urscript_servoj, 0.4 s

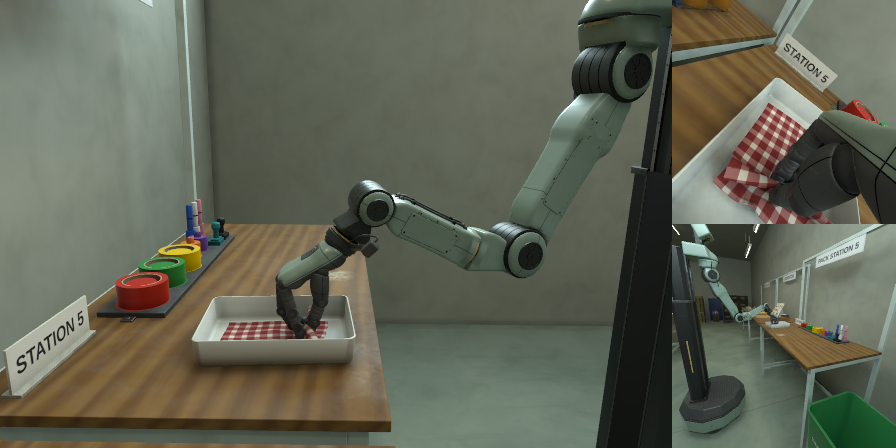R joints -20 25 91 -10 -80 15, 698 203 864, 0 0 -100, 100 5 0, 0, tips 19 45 150, 28 62 151, 5 59 151, -16 59 146. Torso joints 619. Base. Camera 638 1026 1246, 0 -98 -22, -100 0 1
servoj([-0.3412, 0.4279, 1.5938, -0.1737, -1.3993, 0.2700])
rq_move(255)
set_thumb([0.019, 0.045, 0.150])
set_index([0.028, 0.062, 0.151])
set_middle([0.005, 0.059, 0.151])
set_ring([-0.016, 0.059, 0.146])
set_torso([0.619])
set_base([0.000, 0.000, 0.0000])

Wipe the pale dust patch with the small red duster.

servoj([-0.3413, 0.4453, 1.6286, -0.1725, -1.4508, 0.2609])
rq_move(254)
set_thumb([0.022, 0.077, 0.136])
set_index([0.026, 0.042, 0.142])
set_middle([0.006, 0.050, 0.145])
set_base([0.000, 0.000, -0.0001])
